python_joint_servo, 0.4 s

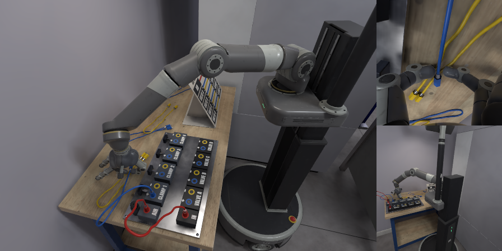R joints -24 72 2 54 -30 62 10, 739 271 11, 8 -11 -99, 99 10 7, 13, tips 0 -19 158, 30 125 157, 0 17 160, -30 125 157. Torso joints 868. Base. Camera 430 793 747, 6 -76 -65, -100 -6 -2
arm.servo_j([-0.412, 1.262, 0.042, 0.935, -0.516, 1.087, 0.170])
arm.gripper.move(0.013)
arm.move_thumb(0.000, -0.019, 0.158)
arm.move_index(0.030, 0.125, 0.157)
arm.move_middle(0.000, 0.017, 0.160)
arm.move_ring(-0.030, 0.125, 0.157)
torso.move(0.868)
base.move(0.000, 0.000, 0.000)

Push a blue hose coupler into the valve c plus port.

arm.servo_j([-0.414, 1.260, 0.041, 0.932, -0.517, 1.094, 0.168])
arm.gripper.move(0.000)
arm.move_thumb(0.000, -0.012, 0.158)
arm.move_middle(0.000, 0.009, 0.160)
